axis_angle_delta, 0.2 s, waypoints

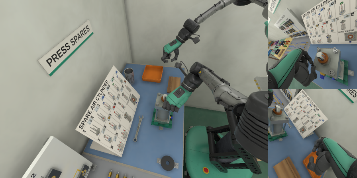R 480 -227 231, -1 1 -100, 90 43 0, 8, tips 17 30 106, 18 64 108, 6 44 74, -10 40 66, -21 39 60. L 442 78 184, 1 0 -100, -72 -70 0, 2, tips 18 -33 106, 18 -58 107, 6 -43 68, -10 -40 60, -21 -39 55. Base. Camera 475 452 729, 25 -63 -74, -96 -26 -10

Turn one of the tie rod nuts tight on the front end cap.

right position: 0.0 0.0 -0.1; gripper: 0.8; thumb: 0.0 0.0 0.0; index: 0.0 0.0 0.0; middle: 0.0 -0.1 0.0; ring: 0.0 0.0 0.0; little: 0.0 0.0 -0.1
left position: 0.2 0.0 -0.1; rotation: 0.01 0.00 -1.00 22.4; gripper: 0.0; thumb: 0.0 -0.8 -0.4; index: 0.1 0.6 -0.4; middle: 0.0 0.0 -0.3; ring: 0.0 0.0 -0.2; little: 0.0 0.0 -0.1
base: 0.0 0.0 0.0
